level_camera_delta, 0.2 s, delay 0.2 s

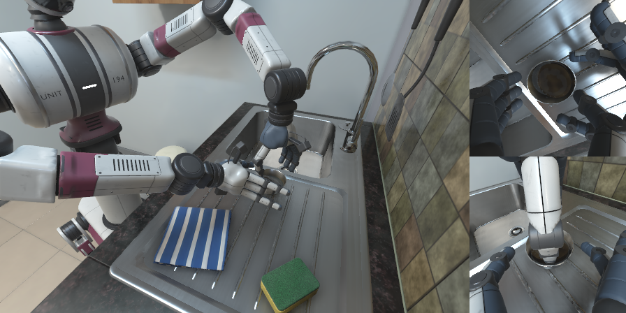R 76 408 472, 80 41 44, 49 0 -87, 100, tips 0 -60 145, 23 101 130, 0 58 147, -23 101 130. L 111 392 490, 0 100 0, -86 0 -51, 77, tips 0 48 145, 23 -46 146, 0 -47 146, -23 -47 146. Camera 1375, 0 58 81, 100 0 0

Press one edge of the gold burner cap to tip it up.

R521519510500500500487t500503500i500501499m500495501r500501498 L500503500500500500501t500500500i500500500m500500500r500501500
